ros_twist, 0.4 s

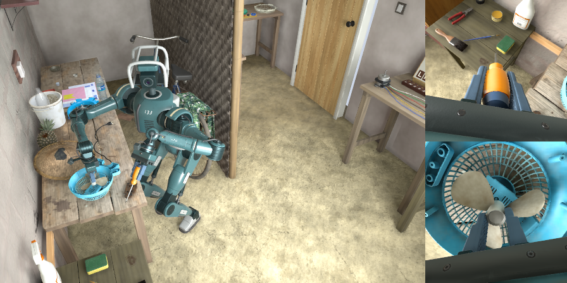R 496 -9 121, 7 -2 -100, -34 -94 -1, 27. L 441 334 309, 71 12 -70, 5 -99 -12, 30. Base. Camera 1021 1305 1349, -59 -52 -62, -65 76 -1

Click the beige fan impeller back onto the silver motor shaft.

right_twist: {linear: {x: 0.001, y: -0.001, z: -0.012}, angular: {x: -0.05, y: -0.13, z: 0.00}}
right_gripper: {position: 0.001}
left_twist: {linear: {x: 0.000, y: 0.000, z: 0.000}, angular: {x: 0.00, y: 0.00, z: 0.00}}
left_gripper: {position: 0.000}
cmd_vel: {linear: {x: 0.000, y: 0.000}, angular: {z: 0.000}}
